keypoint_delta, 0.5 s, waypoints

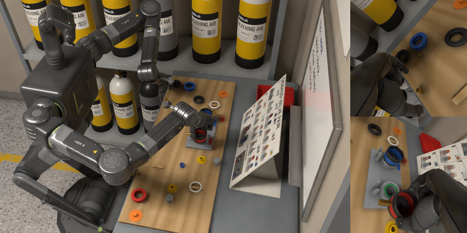R 43 1103 1015, -1 100 0, 64 1 77, 35, tips 15 13 124, 15 81 125, 6 45 63, -10 42 56, -22 42 51. L -103 1162 1330, 0 100 0, -48 0 -88, 47, tips 15 -4 124, 15 -89 126, 6 -44 74, -10 -40 66, -21 -39 60. Base. Camera 2049, -4 70 71, 100 5 0

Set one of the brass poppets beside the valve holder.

R508510550512500510487499491t500512499i501488499m500500500r500500500l501499501 L499503500500500501499500501t500500500i500500500m500500500r500500499l500500499 B500500500
